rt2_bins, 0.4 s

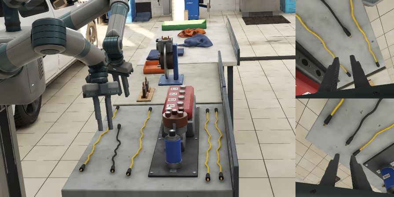R 479 -286 168, 12 -33 -94, 85 52 -8, 28. L 479 123 176, 5 36 -93, -92 37 10, 28. Base. Camera 854 -1828 766, -13 95 -30, 99 12 -6

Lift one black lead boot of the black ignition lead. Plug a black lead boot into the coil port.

0 135 128 74 117 111 71 200 111 119 70 141 110 194 200 128 128 128
